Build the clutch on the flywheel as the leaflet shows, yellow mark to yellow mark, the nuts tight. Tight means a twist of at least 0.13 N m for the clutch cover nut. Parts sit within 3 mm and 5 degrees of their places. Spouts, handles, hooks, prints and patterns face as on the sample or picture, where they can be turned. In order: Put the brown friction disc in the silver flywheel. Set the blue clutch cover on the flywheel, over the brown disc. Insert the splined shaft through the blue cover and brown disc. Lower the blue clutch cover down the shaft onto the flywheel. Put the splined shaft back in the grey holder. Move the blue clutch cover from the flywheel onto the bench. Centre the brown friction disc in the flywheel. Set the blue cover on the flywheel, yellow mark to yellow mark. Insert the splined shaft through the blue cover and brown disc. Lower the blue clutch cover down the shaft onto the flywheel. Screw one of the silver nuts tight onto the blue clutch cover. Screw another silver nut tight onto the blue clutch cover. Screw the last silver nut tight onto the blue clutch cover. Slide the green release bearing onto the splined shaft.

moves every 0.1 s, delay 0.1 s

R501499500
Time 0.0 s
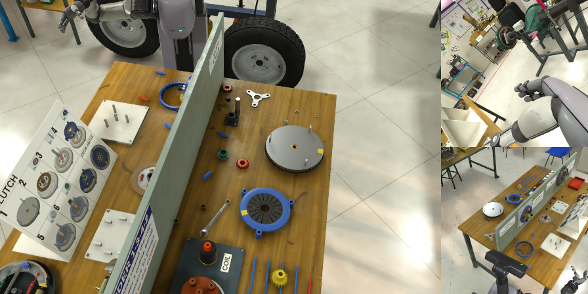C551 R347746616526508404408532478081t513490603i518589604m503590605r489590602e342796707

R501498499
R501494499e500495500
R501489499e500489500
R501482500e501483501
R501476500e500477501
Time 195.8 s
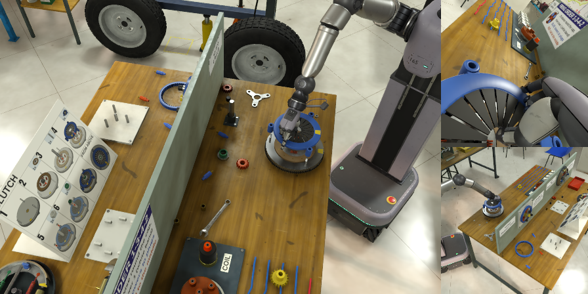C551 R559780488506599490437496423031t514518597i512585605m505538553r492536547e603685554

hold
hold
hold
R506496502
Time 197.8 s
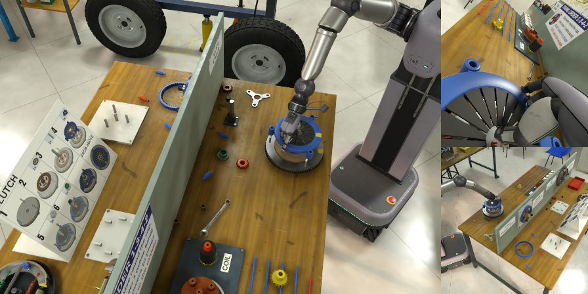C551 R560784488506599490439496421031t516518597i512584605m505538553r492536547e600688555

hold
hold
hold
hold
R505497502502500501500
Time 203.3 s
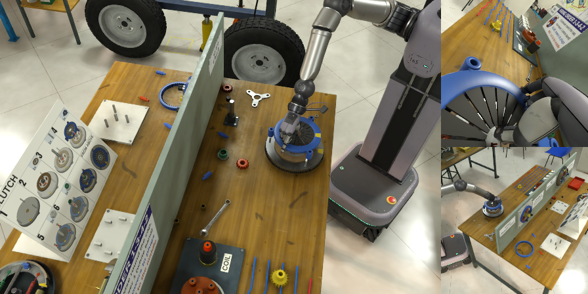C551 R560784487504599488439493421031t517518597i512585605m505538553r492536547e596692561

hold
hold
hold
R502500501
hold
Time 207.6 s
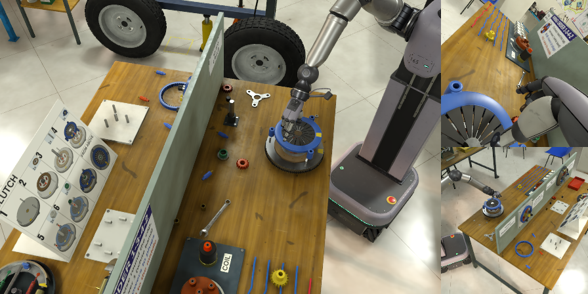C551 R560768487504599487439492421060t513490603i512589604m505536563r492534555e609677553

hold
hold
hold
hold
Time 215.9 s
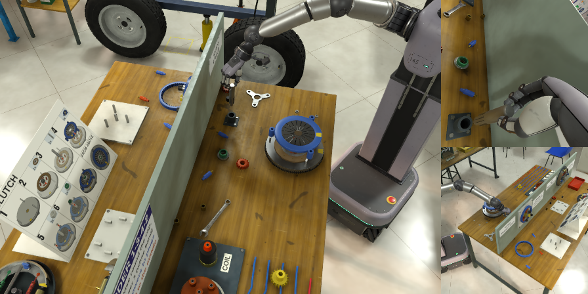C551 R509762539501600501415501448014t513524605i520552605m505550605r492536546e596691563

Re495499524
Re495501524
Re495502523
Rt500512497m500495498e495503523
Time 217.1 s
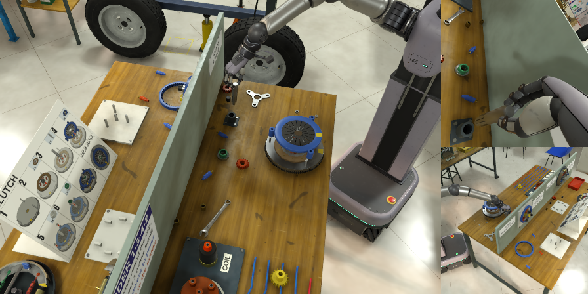C551 R514754532500600500414500449014t512524605i520551605m505550605r492536546e597685577

R547463457500504500500
R550471457500504500500
R554478457500504500500
R558484458500504500500
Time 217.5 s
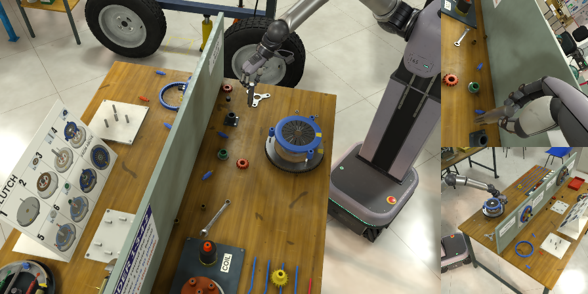C551 R532743516500600499412499453014t512524605i520551605m505550605r492536546e608672568

R561490459499504500500
R562496462499504500500
R564503465499504500500
R564510468500504500500
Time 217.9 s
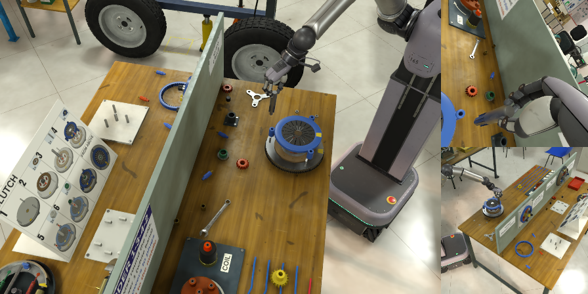C551 R551743503499600498410499457014t512524605i520551605m505550605r492536546e622663557

R563520472500504500500
R555523478
R537518486
hold
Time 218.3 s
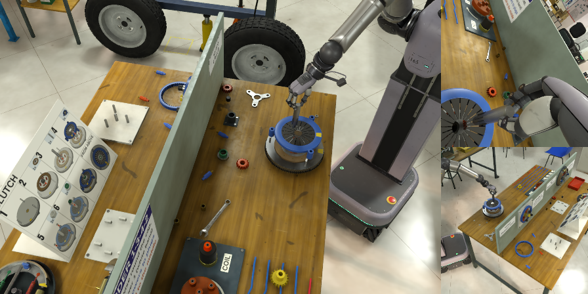C551 R567749496499600498408499460014t512524605i520551605m505550605r492536546e636662545

hold
Rt502512496i499493497
hold
hold
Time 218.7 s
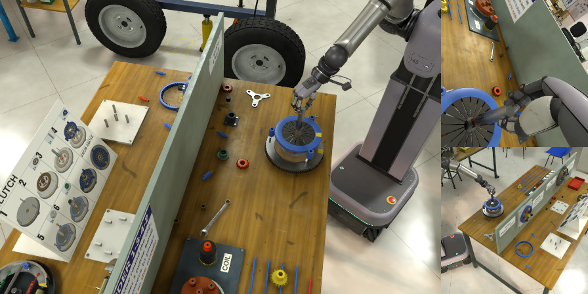C551 R567750496500600498408499460014t512524604i520551605m505550605r492536546e637662544

R502502500500501499500
R502508500501503499500
R502513500
R502515500
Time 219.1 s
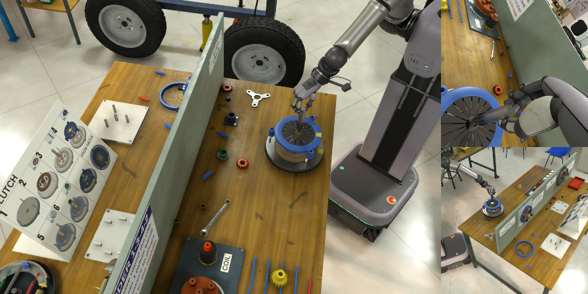C551 R568752496500600499408500462014t512524604i520551605m505550605r492536546e637664543

R502515500
R502514501
R502514500
R502515500
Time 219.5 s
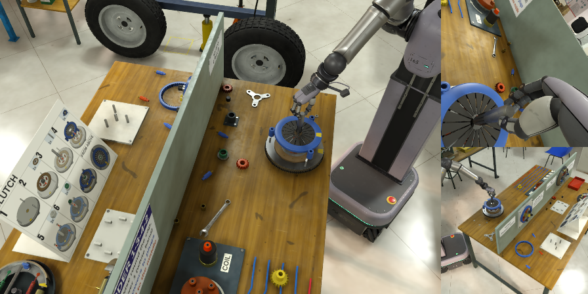C551 R568757496501600499407500463014t512524604i520551605m505550605r492536546e636666540

R501516500
R501517500
R500517500
R501517500
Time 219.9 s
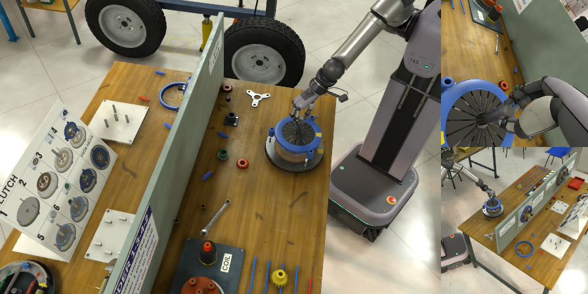C551 R568763496501600499407500462014t512524604i520551605m505550605r492536546e635669537

R501517500
R502517500
R502512500
hold
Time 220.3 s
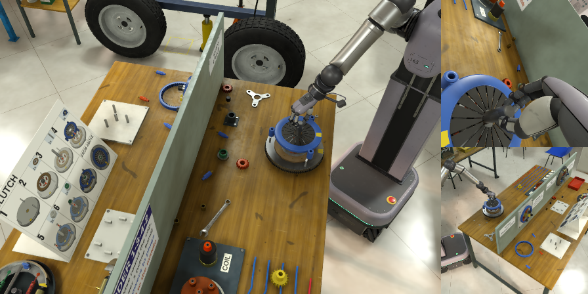C551 R568769496501600499407500463014t512524604i520551605m505550605r492536546e634672534

R501501501
hold
hold
hold
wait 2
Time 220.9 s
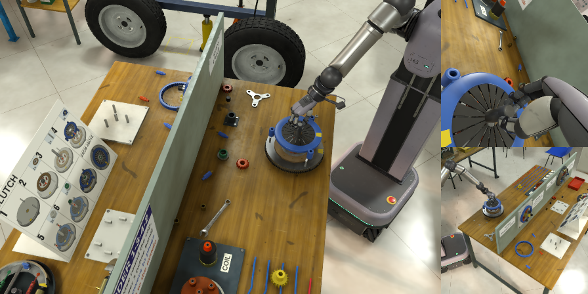C551 R568770496500600499407500463014t512524604i520551605m505550605r492536546e634673533

R501498501
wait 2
R500500500
R500501500
R499502500
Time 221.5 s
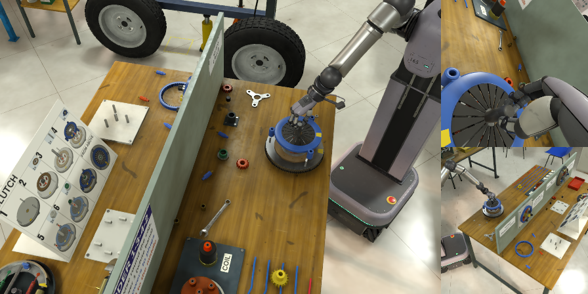C551 R567770497501600499407500463014t512524604i520551605m505550605r492536546e633673533

hold
R501500499
R502499499
R503499499
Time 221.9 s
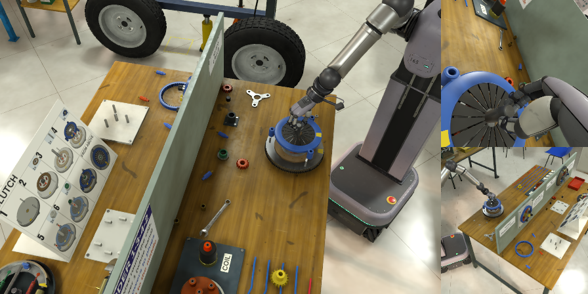C551 R567771496501600499407500463014t512524604i520551605m505550605r492536546e633674533

R503499501
R502499502t503512497
R501499502
R500501501
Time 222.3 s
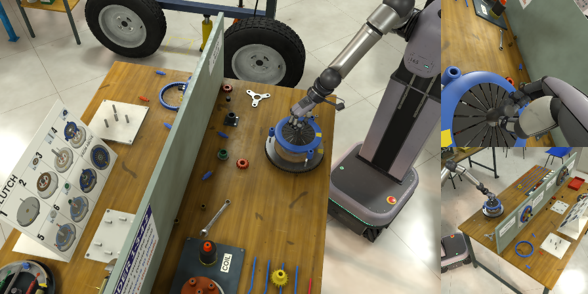C551 R567771497500600499407500462014t513524604i520551605m505550605r492536546e633674533

R501502500
R501502499
hold
hold
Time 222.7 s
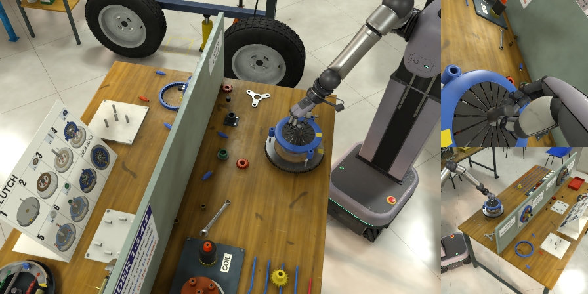C551 R567773496501600499407500462014t514524604i520551605m505550605r492536546e633675532

hold
R502502501
R502507501
R502510501
R502512500t500509497i499494498m500496498
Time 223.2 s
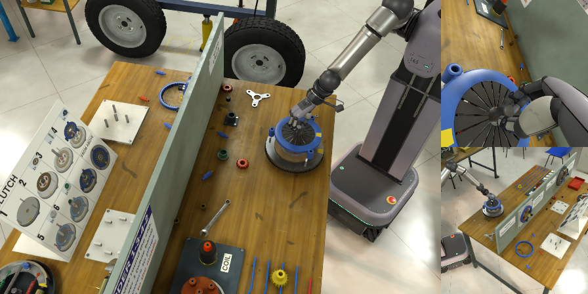C551 R567775497501600499407500463014t514524604i520551605m505550605r492536546e632676531

Rt500503499i499498499m500499499
Rt500499500i500501500m500501500
Rt500498500i500502500m500502500
Rt500497500i500503500m500503500
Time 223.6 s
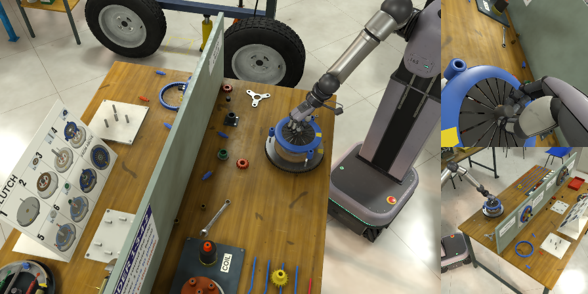C551 R567777496500600499407500463017t513522604i520553605m505551605r492536546e632677530

Rt500496500i500504500m500504500
Rt500494500i500508500m500510500r500499504
Ri500507500m500509500r500499505
Ri500505500r500500506
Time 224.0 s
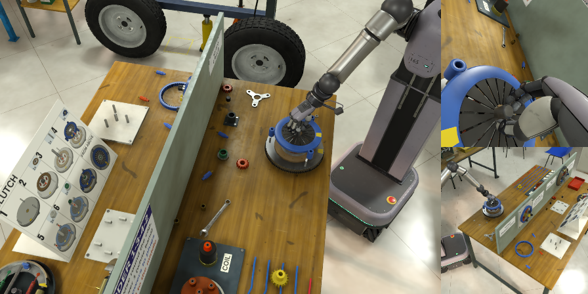C551 R567777497500600499407500463030t513517604i520560605m505560605r492535549e632677530

Rt500499500r500499505
Rr500499504
R501494500i500501500
R501486500
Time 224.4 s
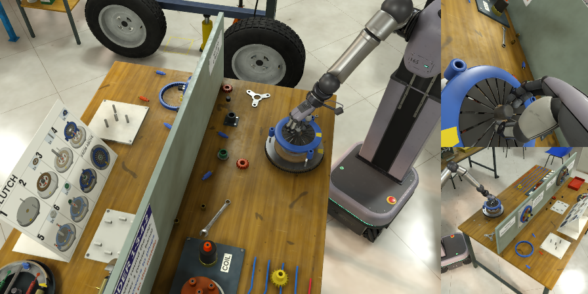C551 R567776496500600499407500463034t513516604i520562605m505562605r492534555e632677530

R501475500
R501468501
R501472501
hold
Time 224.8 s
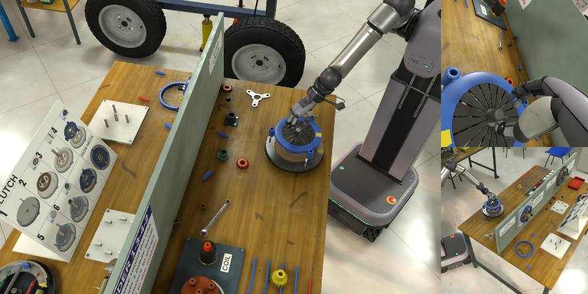C551 R567768497500600499407500463034t513516604i520563605m505562605r492534555e634672534

R501493500
hold
hold
hold
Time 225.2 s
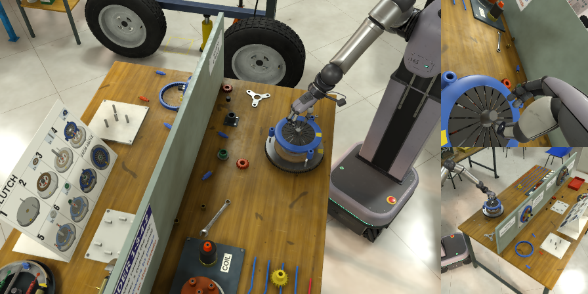C551 R567767497500600499407500463034t513516604i520563605m505562605r492534555e634671535

hold
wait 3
R501496500e505500498
R501478500
R502460499499500500500
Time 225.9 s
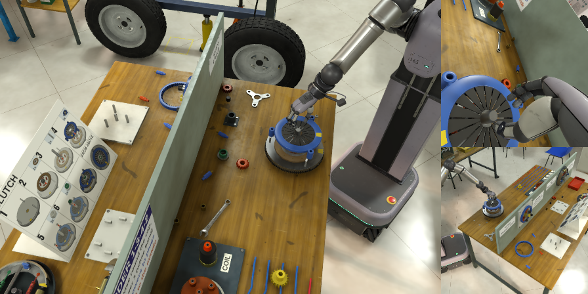C551 R567766497501600499407500463034t513516604i520563605m505562605r492534555e635671535

R507465494492501498500
R514483488485502495500
R517501483479504493500
R517508481477505492500
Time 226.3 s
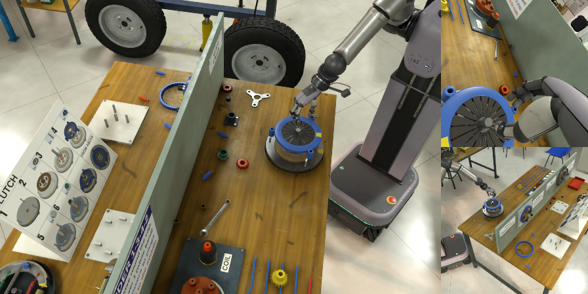C551 R571758493504599487407499464034t513516604i520563605m505562605r492534555e635665541

R515507482477507493500
R514505485478508494500
R513502488479510495500
R511501491480511496500
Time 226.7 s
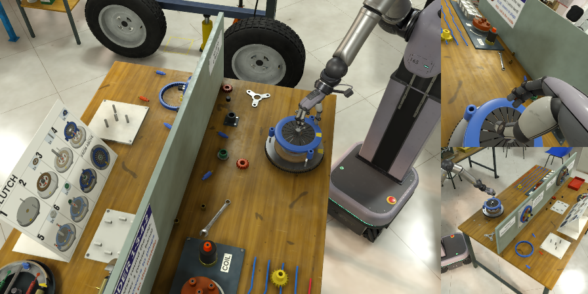C551 R575760487509592463404498472034t513516604i520563605m505562605r492534555e628665547

R509500494482513497500
R507500498483514497500
R506499502485515498500
R505499505486516498500
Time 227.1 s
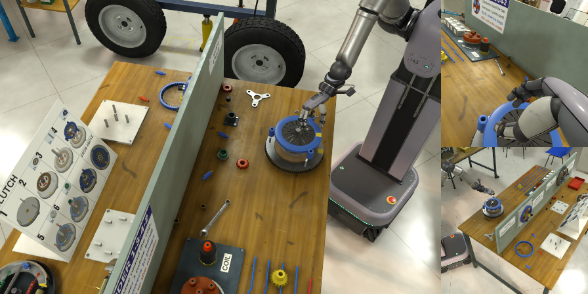C551 R577760485505583445401498487034t513516604i520563605m505562605r492534555e625666549

R504499508488517498500
R504500511490518498500
R504501515493518498500
R504501518494519499500
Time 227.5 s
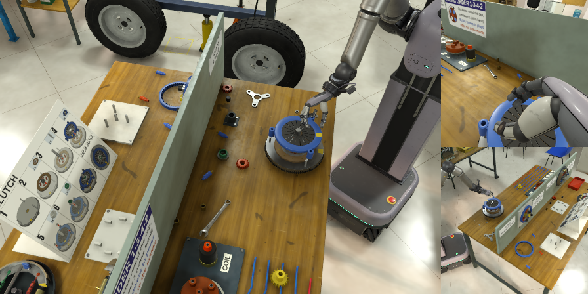C551 R578760488495576435400500507034t513516604i520563605m505562605r492534555e626665548

R505502521496519499500
R506502524498520498500
R507503526500520498500
R508504529502520498500
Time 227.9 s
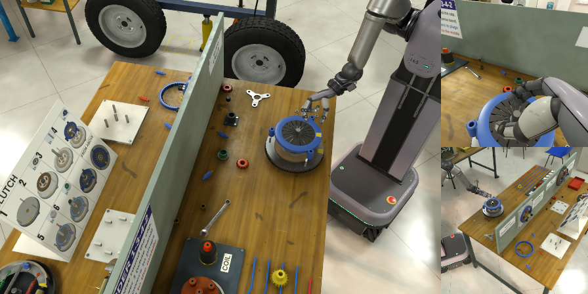C551 R579760495483574435404502528034t513516604i520563605m505562605r492534555e632664546

R509504531504519498500
R511504533505519497500e521495494
R513504535507518497500e513494501
R515504537509517496500e505493507
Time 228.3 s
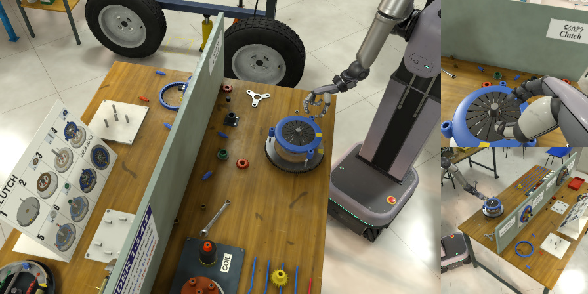C551 R581762506472577443412503547034t513516604i520563605m505562605r492534555e638663543

R517504539511517496500e508492507
R518507538511515495500e502495507
R514524528509511496500e486509495
R509541516e473524481
